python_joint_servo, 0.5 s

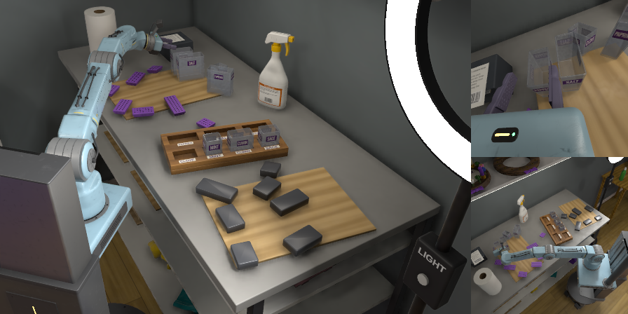R joints -10 72 2 31 -100 77 -106, 873 -13 143, 54 -79 -31, -83 -56 0, 56. Torso joints 587. Base. Camera -869 -665 936, 79 17 -59, 23 -97 3
arm.servo_j([-0.182, 1.252, 0.043, 0.532, -1.743, 1.338, -1.853])
arm.gripper.move(0.056)
torso.move(0.587)
base.move(0.000, 0.000, 0.000)

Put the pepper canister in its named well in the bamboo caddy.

arm.servo_j([-0.183, 1.264, 0.043, 0.519, -1.741, 1.337, -1.856])
